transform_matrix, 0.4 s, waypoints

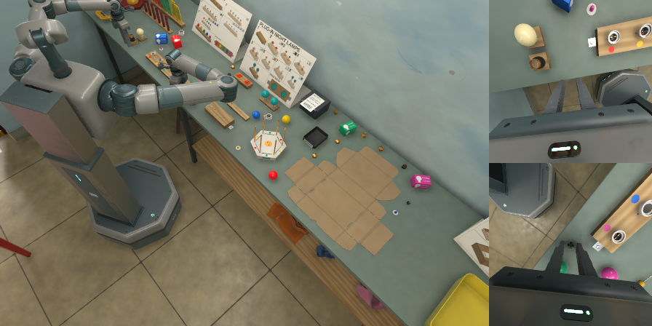R 460 -256 25, 0 0 -100, 100 2 0, 29. L 696 202 81, 0 0 -100, -53 -85 0, 29. Base. Camera -629 -972 1364, 50 16 -85, 32 -95 1
right matrix: -0.020 1.000 0.002 0.460 1.000 0.020 0.002 -0.256 0.002 0.002 -1.000 0.025; gripper: 0.029
left matrix: 0.846 -0.533 -0.001 0.696 -0.533 -0.846 0.001 0.202 -0.001 0.000 -1.000 0.081; gripper: 0.029
base: 0.000 0.000 0.000

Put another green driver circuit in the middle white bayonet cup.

right matrix: -0.020 1.000 0.003 0.460 1.000 0.020 0.002 -0.256 0.002 0.003 -1.000 0.026; gripper: 0.000
left matrix: 0.846 -0.533 -0.001 0.696 -0.533 -0.846 0.001 0.202 -0.002 -0.001 -1.000 0.081
